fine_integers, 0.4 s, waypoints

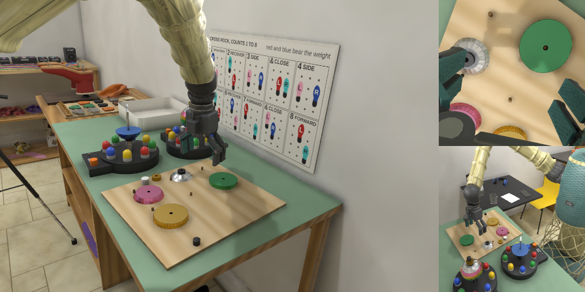R 758 -273 924, 8 2 -100, 17 -99 -1, 109. Camera 214 -872 1305, 66 64 -39, 71 -70 5
75832,-27345,92439,-31100,-2611,-1346,10904

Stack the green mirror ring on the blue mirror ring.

81402,-31368,88164,-31265,-2573,-66,10902
